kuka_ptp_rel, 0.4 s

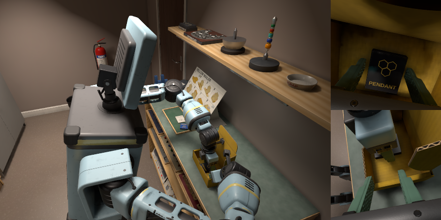R joints 103 51 -104 108 112 -45 -45, 448 -129 76, 2 63 -78, 100 -3 0, 44. L joints 108 4 -113 85 90 -67 78, 466 -27 17, 9 0 -100, -4 -100 0, 70. Torso joints 487. Base. Camera 79 -664 848, 21 81 -55, 96 -27 -3

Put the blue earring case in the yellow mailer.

R: GRIP(44.4)
L: PTP_REL {A1 1.85, A2 0.60, A3 1.70, A4 1.06, A5 1.36, A6 -1.96, A7 -0.15}
